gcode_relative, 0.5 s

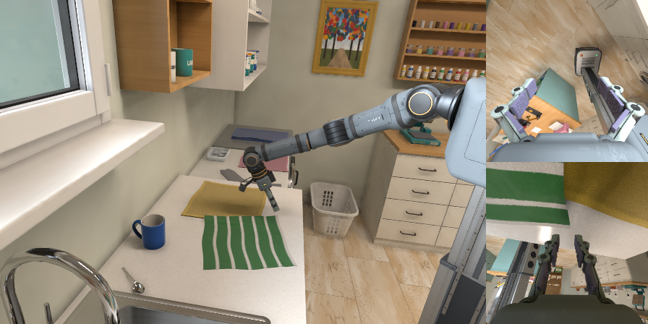R 218 -629 55, -38 26 -89, -49 -87 -4, 28. L 402 336 511, 0 0 -100, 0 -100 0, 106. Camera 1002 174 690, -56 -74 -38, -81 59 6

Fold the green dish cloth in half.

T1 G91 G1 X-0.6 Y0.7 Z-23.3 A-0.1 B-0.2 C0.0 S27.7
T2 G91 G1 X0.2 Y0.2 Z-0.1
